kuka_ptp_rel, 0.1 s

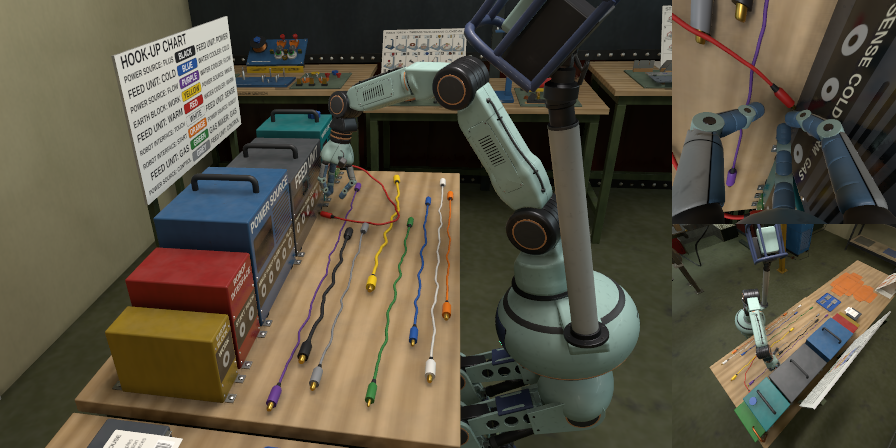R joints 27 15 85 19 62 -22, 513 -194 82, 20 10 -97, 96 -21 17, 19, tips 0 -34 147, 9 5 147, -8 4 147. Torso joints 82. Base. Camera 200 1225 719, 19 -87 -46, -98 -18 -5

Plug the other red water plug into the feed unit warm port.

PTP_REL {A1 -0.55, A2 0.03, A3 -0.19, A4 -1.17, A5 0.12, A6 -2.91}
GRIP(19.1)
